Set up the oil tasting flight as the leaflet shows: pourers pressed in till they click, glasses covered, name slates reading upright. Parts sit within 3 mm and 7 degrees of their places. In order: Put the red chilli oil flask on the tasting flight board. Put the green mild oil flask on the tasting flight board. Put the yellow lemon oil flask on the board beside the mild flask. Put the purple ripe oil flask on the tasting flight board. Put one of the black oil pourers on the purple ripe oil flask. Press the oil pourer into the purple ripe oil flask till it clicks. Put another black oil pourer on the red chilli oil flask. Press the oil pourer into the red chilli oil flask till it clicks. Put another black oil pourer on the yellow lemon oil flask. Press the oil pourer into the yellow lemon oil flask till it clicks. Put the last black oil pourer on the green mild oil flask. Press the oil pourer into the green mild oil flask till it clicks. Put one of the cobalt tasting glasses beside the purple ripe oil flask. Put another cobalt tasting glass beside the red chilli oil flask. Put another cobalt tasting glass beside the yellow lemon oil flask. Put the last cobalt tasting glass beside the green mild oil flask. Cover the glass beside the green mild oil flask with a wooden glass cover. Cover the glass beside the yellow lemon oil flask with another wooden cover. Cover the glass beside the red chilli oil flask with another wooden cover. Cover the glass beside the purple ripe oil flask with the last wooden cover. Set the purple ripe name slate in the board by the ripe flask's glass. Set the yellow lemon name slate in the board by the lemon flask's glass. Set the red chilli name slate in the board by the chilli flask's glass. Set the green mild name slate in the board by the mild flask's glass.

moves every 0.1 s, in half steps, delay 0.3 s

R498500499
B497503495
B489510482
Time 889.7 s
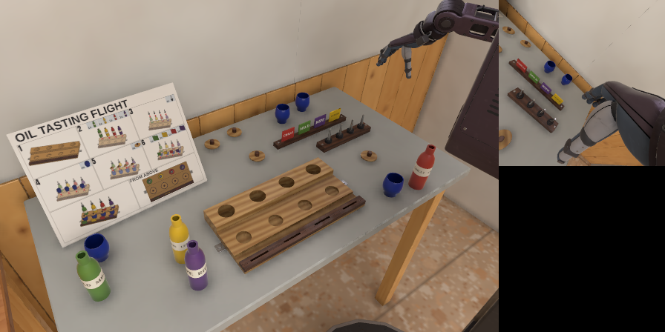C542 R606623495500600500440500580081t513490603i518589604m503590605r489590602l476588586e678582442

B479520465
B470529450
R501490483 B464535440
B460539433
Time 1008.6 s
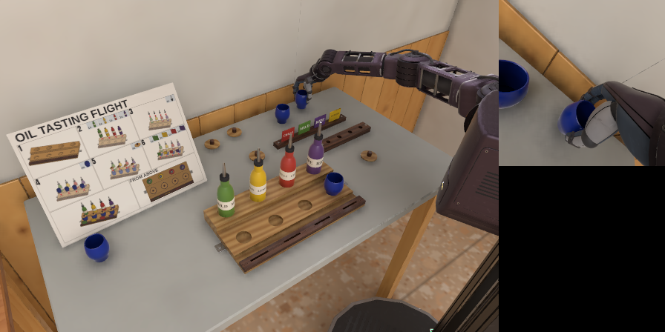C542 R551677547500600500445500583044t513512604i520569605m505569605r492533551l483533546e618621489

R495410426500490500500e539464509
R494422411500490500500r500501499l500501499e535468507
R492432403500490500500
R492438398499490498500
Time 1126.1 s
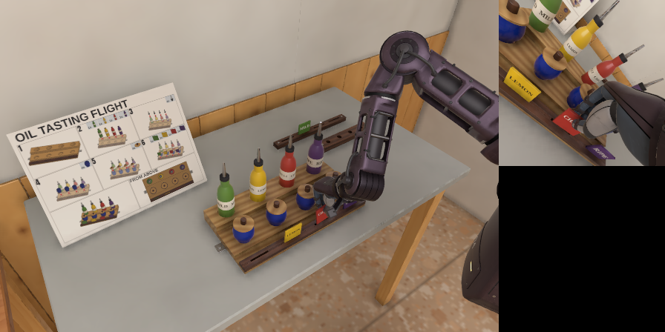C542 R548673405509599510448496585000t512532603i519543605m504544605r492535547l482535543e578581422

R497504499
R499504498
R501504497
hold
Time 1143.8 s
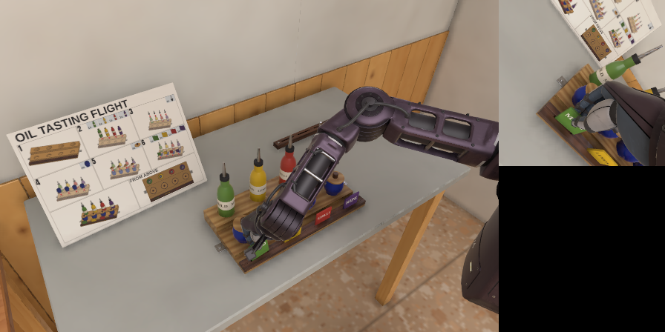C542 R505675378515599504441506581000t513534605i521546605m506545605r492536547l482535542e558600399

R500500496504500503500
R499500494505498506500
R503504494506498511500i498493497m499492496
R507508496501498515500
R512512501496500518500
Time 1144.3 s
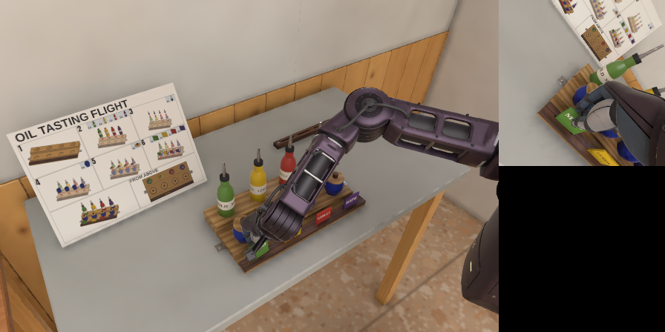C542 R505675378514599505441505581000t513534605i521546605m506545605r492536547l482535542e558600399

R511512503493502517500
R508508503
hold
hold
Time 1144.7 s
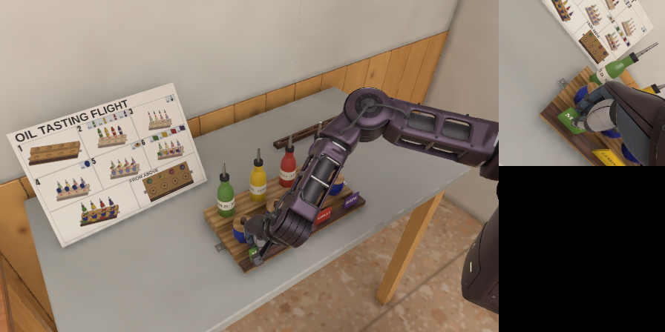C542 R506677378505600506440498580000t513534605i520546605m506545605r492536547l482535542e558600400

hold
Rt501508497i499497499m499496498
Rt501500500i500499500m500499500
Rt500498500i500502500m500502500
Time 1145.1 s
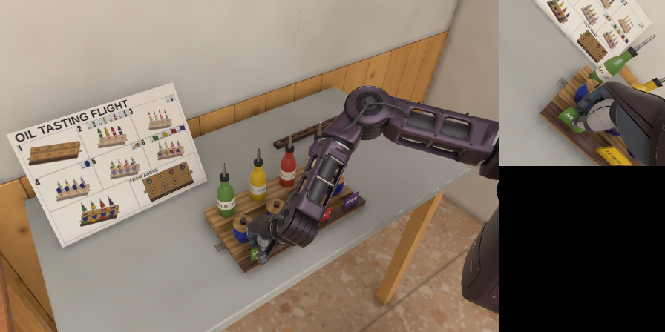C542 R507678378501600504441497581000t513534605i520546605m506545605r492536547l482535542e559601402

Rt500496500i500504500m500504500
R502492499t499489499i501511499m500510499r500500501l500500501e501482497
R502482499t499478498i500520500m500521499r500497503l501497503e501468493
R502466499500498500500t499478499i500520500m499521500r500498505l500499504e501460493
R504454503500496500500i499513500r500499503l501498505e509454504
R515436515498490501500t500494500r500500502e522446525
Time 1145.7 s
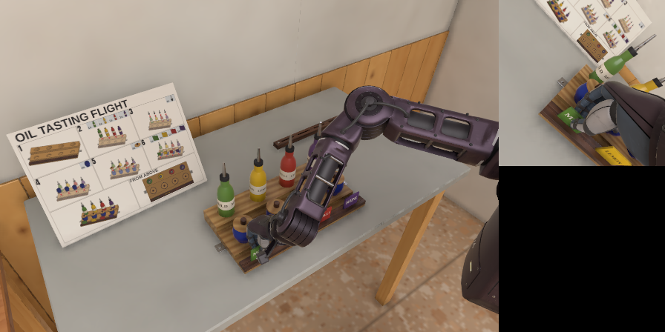C542 R507678378501600504441497581009t513529605i521551605m506550605r492536547l482535543e559600402

R526424527498484501500r500501503l500499503e539438545
R537414540498480501500e556432559
R542416546499478498500r500500503l500500501e568438566
R543416548499474498500l500500501e579450574
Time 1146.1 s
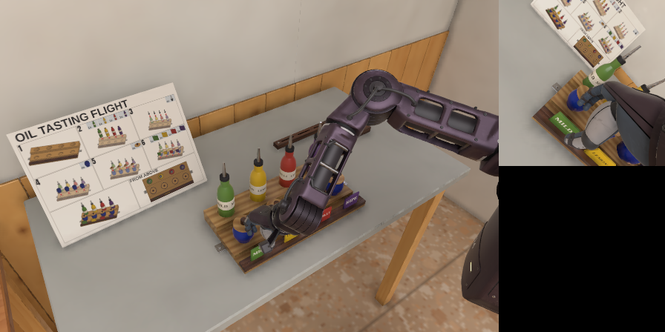C542 R508669379500600504438497579049t512508604i520570605m505570605r492534551l482533548e561591403

R544418549499472498500e587458572
R546420553497472499500e595458565
R547422552497474499500
R547422552497476499500
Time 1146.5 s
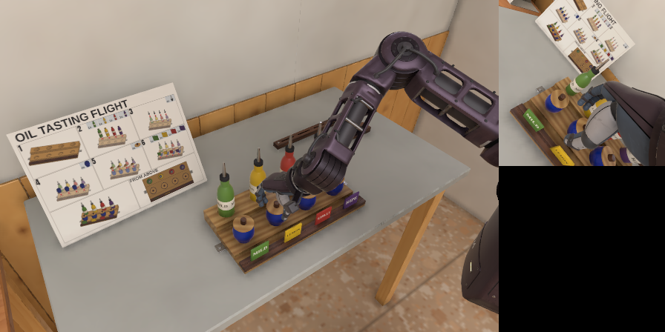C542 R516652388500600503427498568050t513508604i520570605m505571605r492534555l482532549e575578416

R547424552499478498500
R545428551499480498500
R541436544499484498500
R525460525499490498500
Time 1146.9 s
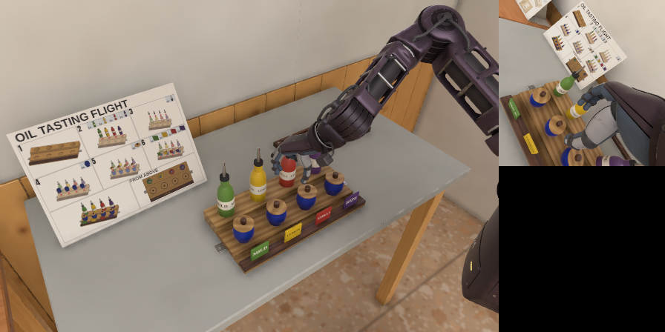C542 R525636399499600501415499553050t513508604i520570605m505571605r492534555l482532550e595571429

R509484509
hold
hold
hold
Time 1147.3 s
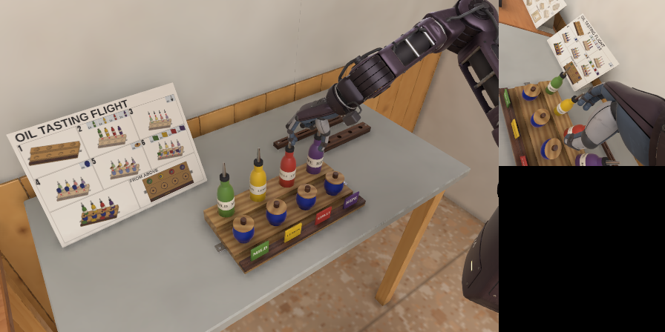C542 R533623409500600500410500543050t513508604i520570605m505571605r492534555l482532550e611569435

hold
hold
hold
hold
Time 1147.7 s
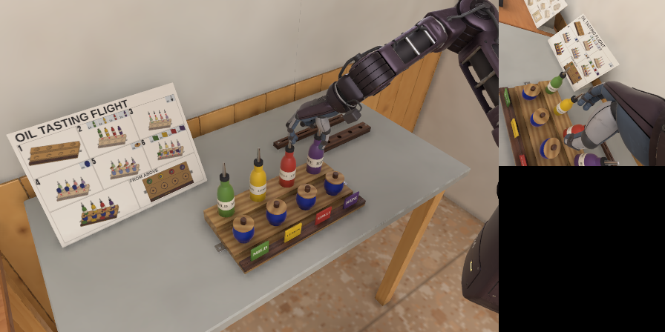C542 R533623409500600500410500543050t513508604i520570605m505571605r492534555l482532550e612569435

hold
hold
hold
hold
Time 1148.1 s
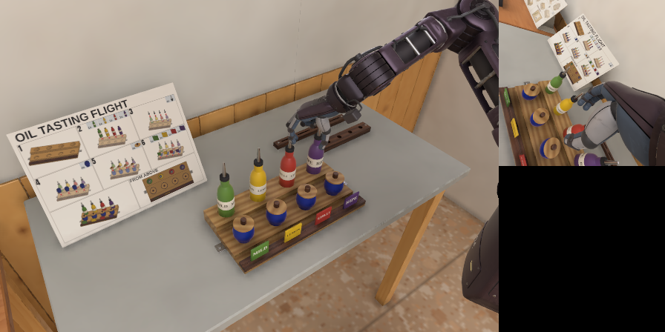C542 R533623409500600500410500543050t513508604i520570605m505571605r492534555l482532550e612569435

hold
hold
hold
hold
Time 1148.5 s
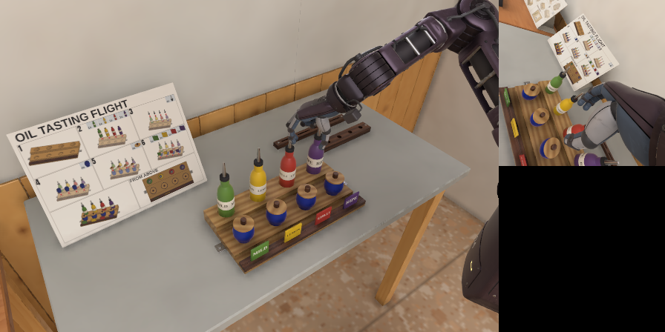C542 R533623409500600500410500543050t513508604i520570605m505571605r492534555l482532550e611569435

done
